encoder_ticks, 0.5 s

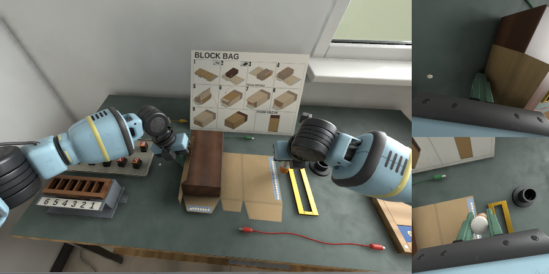R joints 73 47 -62 115 40 -92 62, 513 -256 78, 40 -14 -91, -10 -99 11, 27. L joints 89 26 -82 79 84 -69 44, 536 76 17, -4 -34 -94, -9 -94 34, 0. Torso joints 435. Base. Head 0 49. Camera 177 0 563, 66 0 -75, 0 -100 0
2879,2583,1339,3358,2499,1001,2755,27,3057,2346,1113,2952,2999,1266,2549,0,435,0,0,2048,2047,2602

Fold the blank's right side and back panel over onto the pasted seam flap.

2862,2580,1331,3345,2480,1021,2755,0,3057,2346,1113,2952,2999,1267,2549,0,435,0,0,2048,2047,2602
